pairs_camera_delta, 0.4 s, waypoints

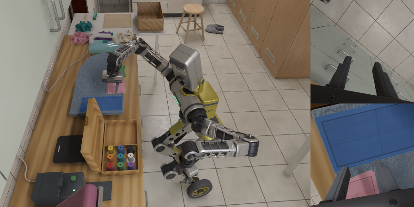R -253 -76 1487, -17 74 65, -98 -7 -18, 46. L 130 334 1181, -3 71 70, 53 61 -60, 40. Base. Camera 1128, 3 -71 -70

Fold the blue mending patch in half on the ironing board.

R: position x=-42 y=+30 z=-17 rotation rx=-0.7 ry=+4.6 rz=-4.9 | L: position x=+0 y=+0 z=+0 | base forward=+0 left=+0 turn_left=+0.0
